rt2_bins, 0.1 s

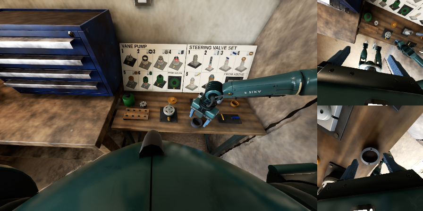R 396 -229 44, 1 0 -100, -74 -67 0, 74. L 443 117 528, 0 0 -100, 0 -100 0, 110. Base. Head -3 51. Camera 105 -4 532, 63 -3 -77, -5 -100 0

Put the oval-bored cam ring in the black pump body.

0 128 128 125 128 128 127 83 128 128 128 128 128 128 0 128 128 128 128 128
